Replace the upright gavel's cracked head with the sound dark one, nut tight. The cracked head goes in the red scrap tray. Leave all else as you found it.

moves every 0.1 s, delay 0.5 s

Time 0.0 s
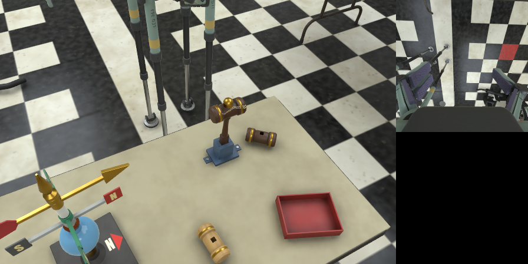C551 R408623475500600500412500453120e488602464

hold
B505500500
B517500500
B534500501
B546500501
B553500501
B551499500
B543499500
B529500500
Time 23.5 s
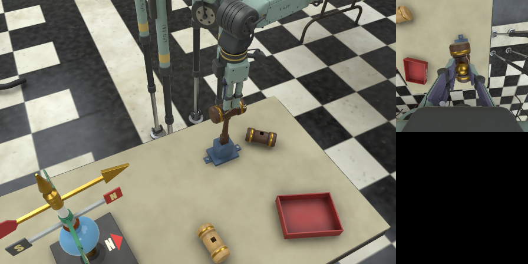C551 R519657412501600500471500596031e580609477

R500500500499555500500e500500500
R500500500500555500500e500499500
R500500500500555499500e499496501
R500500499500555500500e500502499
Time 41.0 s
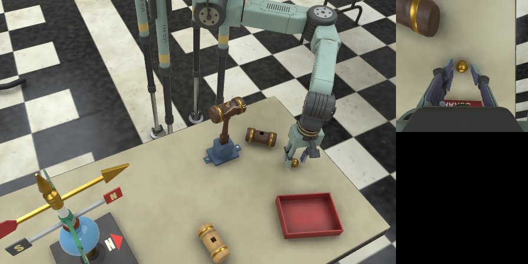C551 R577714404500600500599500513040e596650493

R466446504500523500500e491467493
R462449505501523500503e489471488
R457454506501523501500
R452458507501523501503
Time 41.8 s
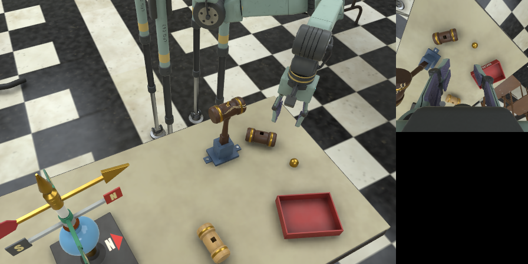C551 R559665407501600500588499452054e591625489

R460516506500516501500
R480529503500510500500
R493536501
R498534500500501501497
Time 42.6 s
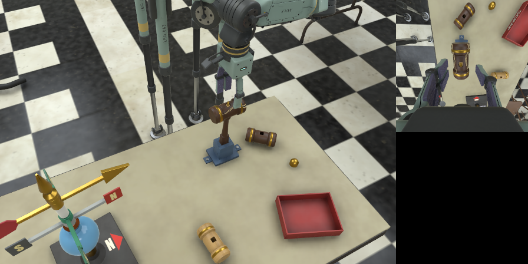C551 R519655412501600500546499411060e582619472

R500499500500500500460
R500499500500499500490
R500499500500500500490
R500500500500500500490
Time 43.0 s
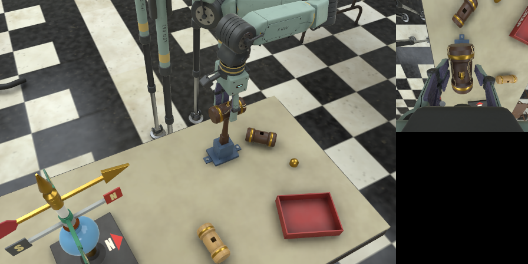C551 R519668412500600500545500411053e584625472

hold
hold
hold
R500492500
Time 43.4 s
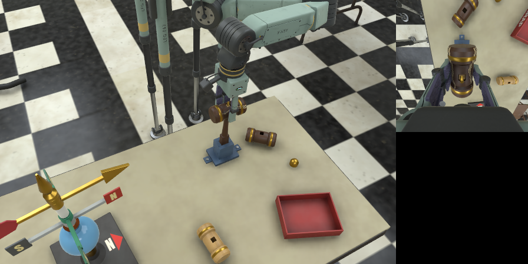C551 R519669412500600500545500411043e584625472

R500485500
R499481500
R500483500
R500489500
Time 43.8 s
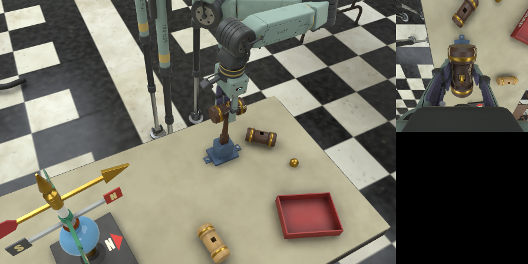C551 R519669412500600500545500411043e584625472

hold
hold
hold
R500491500
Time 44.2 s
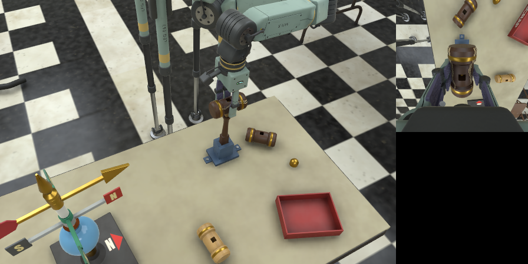C551 R519663412500600500545500411043e583623472

R500481500
R502473498500501500500
R506472494
R517483484500503500500
R528497472500505500500
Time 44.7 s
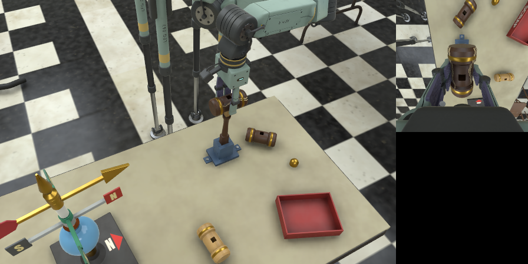C551 R519661412500600500545500411043e583621472

R537511464500506500500e500502498
R542520459500507500500e500504497
R544525458499508499500
R542529459499508499500
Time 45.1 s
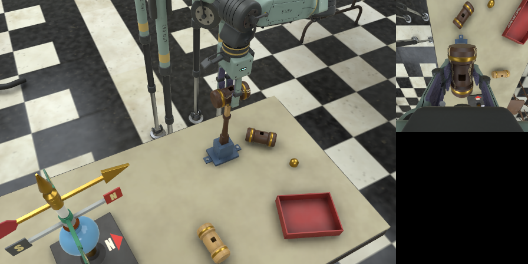C551 R520651411500600500544500410043e581617472

R542532459499508499500
R540533461499507500500
R540534462499507500500
R539536462499508499500
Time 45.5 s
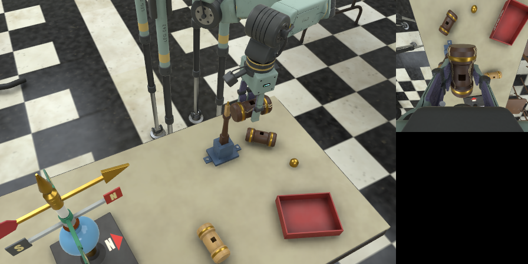C551 R535654397499600501537501407043e581619470

R538537463498508499500
R537538464498507499500
R534539467499507499500
R529539470499507499500
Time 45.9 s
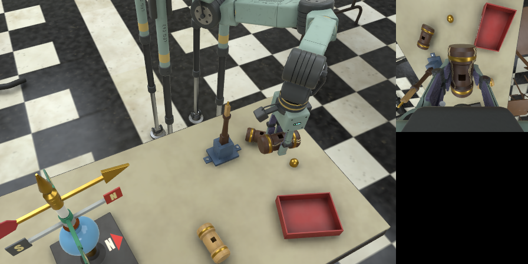C551 R552667381499600501526501403043e579627463

R517531482
R508522492499502498500
R502512498
R500505499
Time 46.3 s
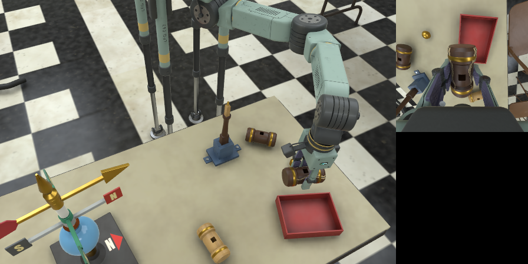C551 R569682365499600501515501401043e574635454

hold
R500500500
hold
hold
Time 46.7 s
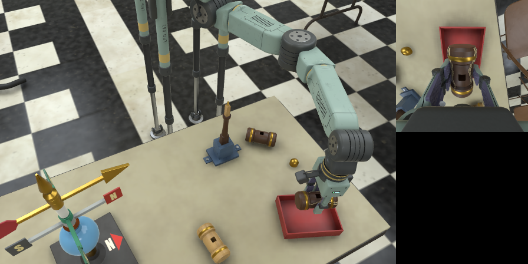C551 R578696357500600500508500400043e567642446

R501505500
R501513500
R502524501
R502532502500499500500
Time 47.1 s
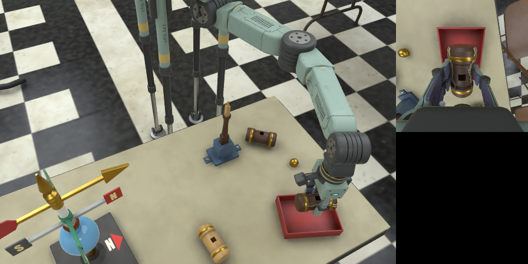C551 R578697357500600500508500400043e567643446

R501533501
R500528500
R500521500
R500513500
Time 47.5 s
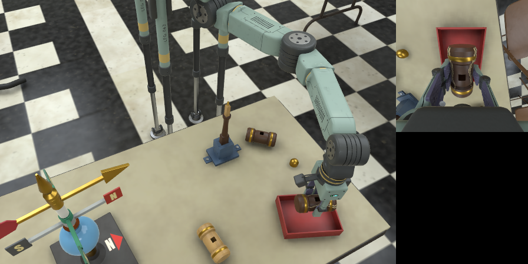C551 R578700357500600500508500400043e568644446

hold
hold
R500502500500500500514
hold
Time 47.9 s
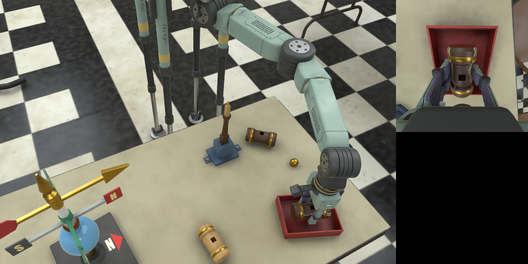C551 R579713357500600500509500400043e569651447

hold
hold
hold
hold
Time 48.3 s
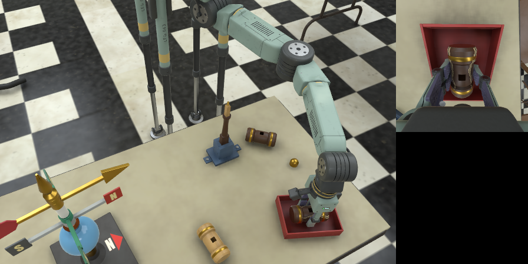C551 R579716357500600500509500400043e569652447

R500490500
R500480501
R500471503500501500500
R498467507500502500504
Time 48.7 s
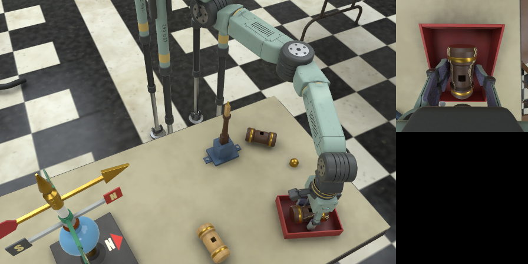C551 R579717357500600500509500400057e569652447

R491470523500504501500
R484477540500506501507
R481484553501507500500
R479489557501508500503
